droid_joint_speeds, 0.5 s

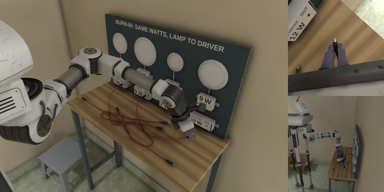R joints -29 96 98 113 107 64 -52, 723 -259 65, 34 -25 -91, -60 -80 0, 10. Torso joints 634. Base. Camera 117 -538 680, 63 55 -55, 66 -75 0

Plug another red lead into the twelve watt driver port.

[0.36, 0.00, 0.03, -0.39, 0.08, 0.40, -0.99, 1.00, 0.001, 0.000, 0.000, 0.000]
